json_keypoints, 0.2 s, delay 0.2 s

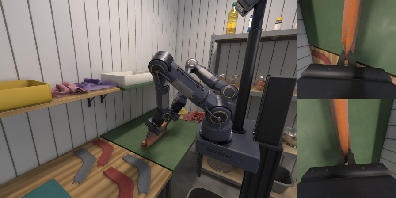R 446 -32 98, 47 0 -88, 88 1 47, 8. L 445 216 97, 47 0 -88, -88 0 -47, 9. Base. Camera -39 904 585, 56 -79 -27, -82 -58 1
{"right": {"points": [389.7, -32.5, 204.1, 433.7, -32.1, 91.5, 458.8, -31.9, 104.9]}, "left": {"points": [389.0, 216.3, 203.2, 432.0, 215.7, 90.2, 457.9, 215.7, 103.9]}, "base": [0.0, 0.0, 0.000]}

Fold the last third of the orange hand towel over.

{"right": {"points": [351.9, -32.7, 169.6, 396.1, -32.3, 57.4, 417.7, -32.2, 68.6]}, "left": {"points": [351.2, 215.7, 169.4, 394.5, 215.8, 56.7, 416.9, 215.8, 68.1]}}
